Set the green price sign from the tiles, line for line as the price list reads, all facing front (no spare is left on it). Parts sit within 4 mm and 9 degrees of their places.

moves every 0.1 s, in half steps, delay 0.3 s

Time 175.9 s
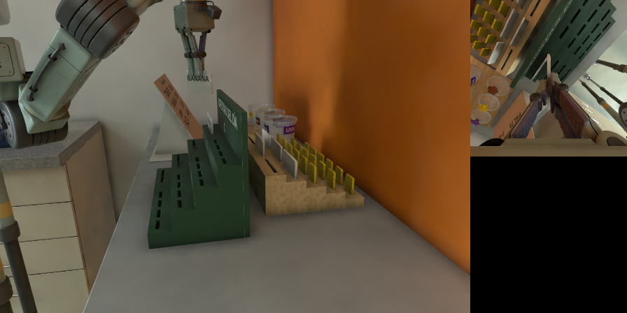C518 R476518473500600500425500434004e448492395

R491578506502554501500
R496576502502530501500
R500570500500512500500
R500558500500504500500
R500542500
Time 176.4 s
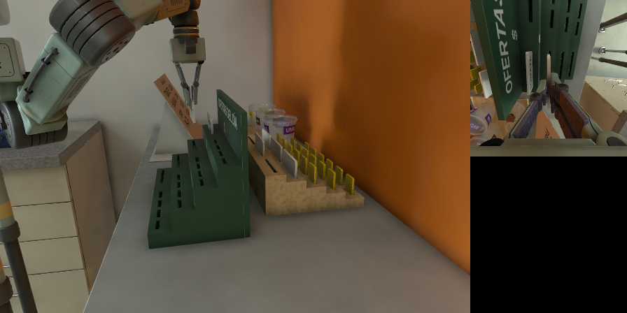C518 R471537476500600500402500481004e447495391

R500528500
R500516500
hold
hold
hold
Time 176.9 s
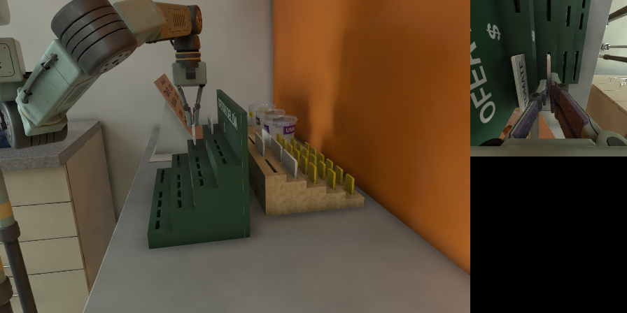C518 R471549476500600500401500484004e447499389

R498502499
R499504497
R501508498
R501510498
R500510500
R500510500
R500512500
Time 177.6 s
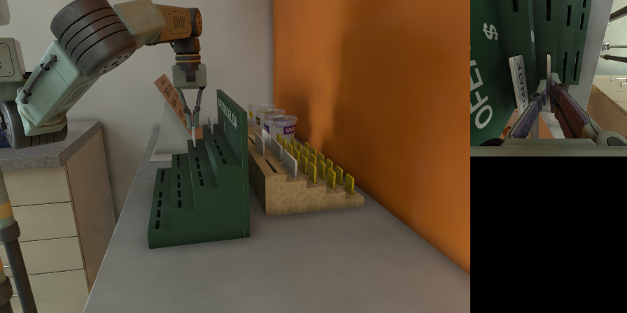C518 R471551475500600500401500484004e447499388

R500512500
R500510500
R500510500e506510499
R500512500
R500512500
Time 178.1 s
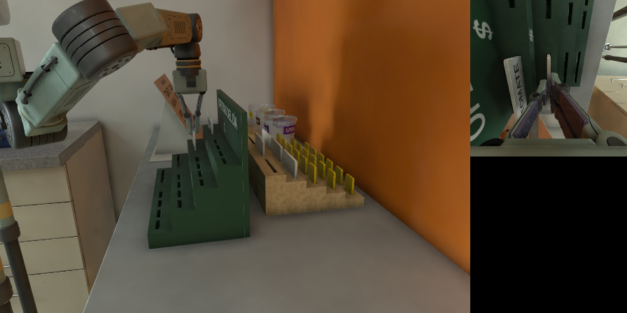C518 R471554475500600500401500484004e448500388

R500500500
R500498500
hold
hold
hold
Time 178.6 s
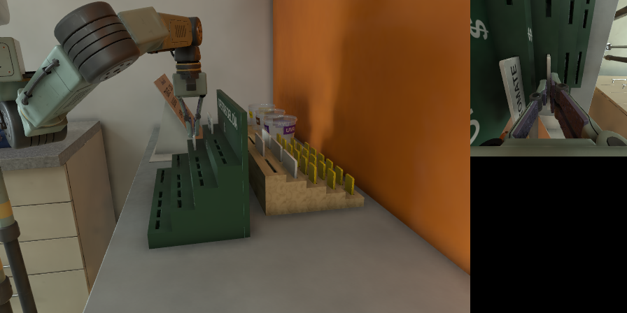C518 R471556475500600500401500484004e449502388

hold
R500500500500500500510
hold
hold
hold
hold
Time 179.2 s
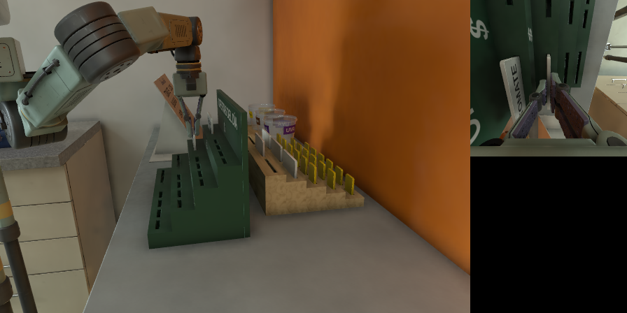C518 R471556475500600500401500484008e449502388

R500498500
R500494500
R500482500
R500468500
R500452500500488500500
R503436499500470500500
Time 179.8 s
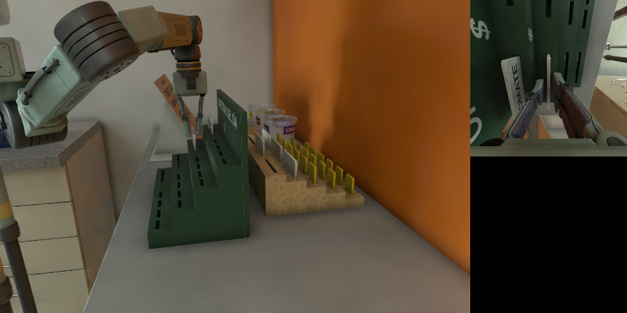C518 R471555475500600500401500484016e448501388

R508428498500454500500
R514430497500444500500
R518436497500436500500e523514519
R524442496500434500500e529518522
R529450495498436499500
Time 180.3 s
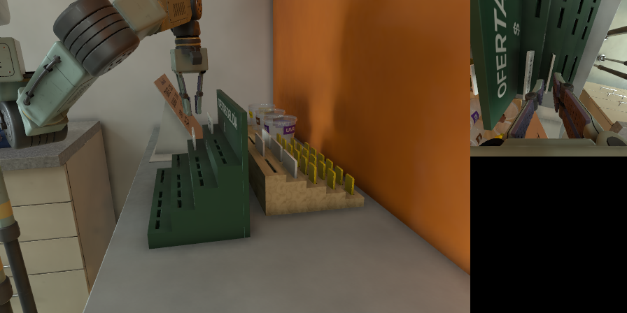C518 R471541475500600500406500465016e448499390

R535456496498436499500
R540462496498436499500e508490521
R547470496500436500500e503484518
R550480495500436500500e501482517
R551488497498436499500e510498518
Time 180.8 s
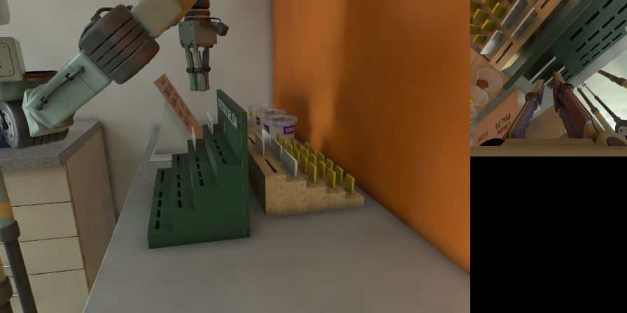C518 R479524474500600501447500415016e454502395

R554496496499434497500e518512520
R553504498501436498500e519516519
R553512498500436500500e516512517
R550518498499436497500e517512518
R548522502499436497500e507504511
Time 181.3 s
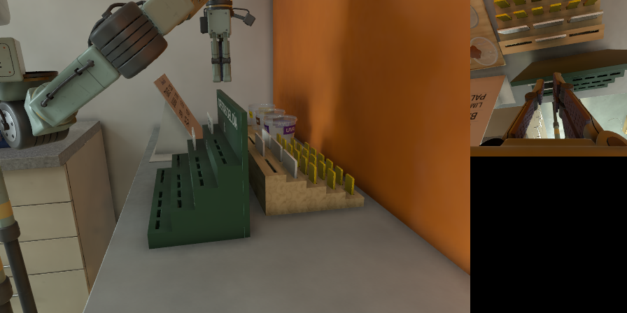C518 R492520473500600500498500400016e457501400

R547526501501436498500e505500510
R545530500501436498500e509508508
R545534500501436498500e508504510
R545538500500434500500e510510511
R544540501499434497500
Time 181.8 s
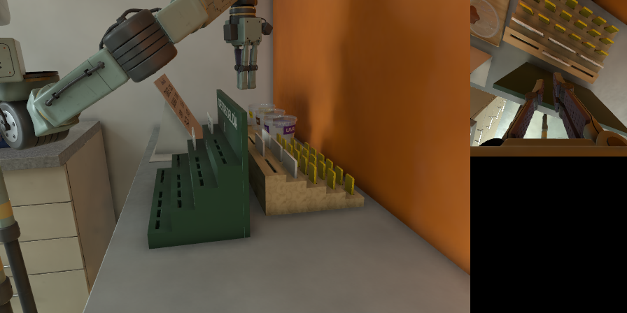C518 R507526472500600500560500420016e460503405

R541546502499436497500
R538548503501436498500e510514506
R535554500500436500500e507512504
R533556499500436500500
R529562502501448498500
